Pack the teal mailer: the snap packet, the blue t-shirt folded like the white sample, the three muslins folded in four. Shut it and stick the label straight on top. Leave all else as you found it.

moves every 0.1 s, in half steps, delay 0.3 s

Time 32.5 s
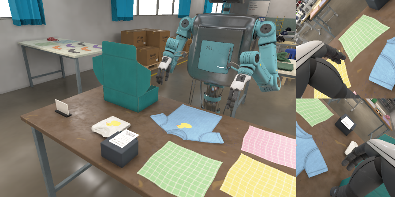C525 R526600532500600500444500417050t515514624i521579625m504579625e541597608 L602601465500600500556500583096t515512623i521394624m504394625e670592513

hold
hold
hold
hold
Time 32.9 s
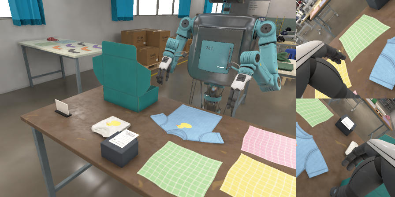C525 R526600532500600500444500417050t515514624i521579625m504579625e542597608 L602601465500600500556500583096t515512623i521394624m504394625e670592512

R519516507500490500500t500505500i500496500m500495500 L505514528500510500500t500496501i500504501m500504500
R541530514500480500500i500495500 L512528557500520500500t500490501i500510501m500510500
R548536518500476500500t500505500i500495500m500495500 L515536572500524500500t500489501i500512501m500512500
R548538518500476500500t500504500i500495500m500496500 L512534571500524500500t500487500i500512500m500512500
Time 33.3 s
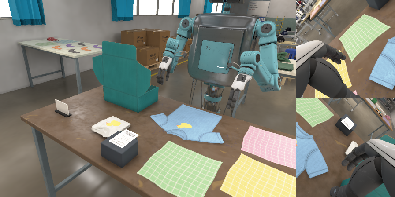C525 R526600532500600500445500417050t515514624i521579625m504579625e542597608 L602601465500600500556500583096t515512623i521394624m504394625e671592512

R547538516500476500500i500498500m500499500 L511536570500522500500t500488500i500511500m500512500
R547538516500476500500t500501500i500498500m500499500 L513536569500522500500t500488500i500511500m500512500
R548538518499476498500t500501500i500498500m500499500 L513534569502524499500t500487500i500511500m500512500
R547538516499478498500t500505499i500496499m500497499 L513534569502524499500t500488500i500511500m500512500
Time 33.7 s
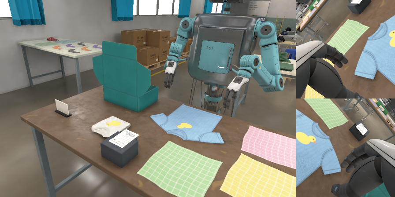C525 R536608536500600500460500408038t515520624i521573625m504573625e545599616 L605609480500600500570500572074t515498624i521409626m504408625e680596520

R547538516500478500500t500501500i500501500m500499500 L513536569500524500500t500490500i500510500m500511500
R546538517500476500500i500501500 L512536567501522502500t500497500i500503500m500502500
R540540516500478500500 L507538553501520502500t501485497i500511498m500505499
R532542512500482500500m500501500 L503542537502518499500t500499500i500502500m500502500
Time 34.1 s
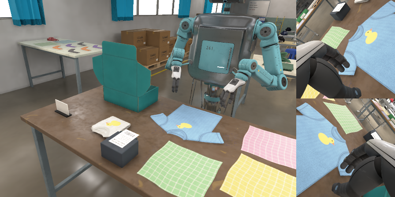C525 R546616539500600500476500403032t515523624i521570625m504571625e548600626 L608616495500600500581500559045t515483624i521423626m504423625e689597528

R527544511500482500500 L499544527502518499500t500493499i500507499m500504499
R527544511499482498500 L499544527500518500500t499504501i500497500m500501500
R527544511499484498500 L500544529500518500500i500498500
R528544513500482500500 L499544527500518500500
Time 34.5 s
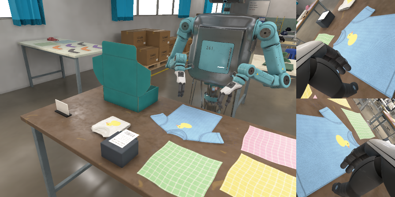C525 R554624542500600500491500400034t515522624i521571625m504572625e549599633 L609624505500600500589500546031t516475624i521430625m504428625e697596535

R528542513500482500500 L499544527500518500500
R525540512500484500500 L500540524500516500500t500501500
R514526507500490500500 L500526517500510500500
hold
